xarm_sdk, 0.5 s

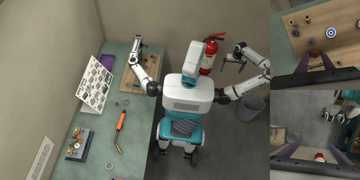R 382 -336 219, 0 0 -100, 0 100 0, 128. L 598 442 33, 0 0 -100, -99 13 0, 50. Base. Camera -839 111 1600, 55 16 -82, 18 -98 -7
right.set_servo_cartesian([381.6, -335.9, 219.0, 180.0, 0.0, 180.0])
right.set_gripper_position(850)
left.set_servo_cartesian([598.2, 441.6, 33.0, 179.9, 0.0, -97.5])
left.set_gripper_position(334)
base.move(0.0, 0.0, 0.0)

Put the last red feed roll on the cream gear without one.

left.set_servo_cartesian([598.2, 441.6, 44.0, 179.9, 0.0, -97.5])
left.set_gripper_position(188)
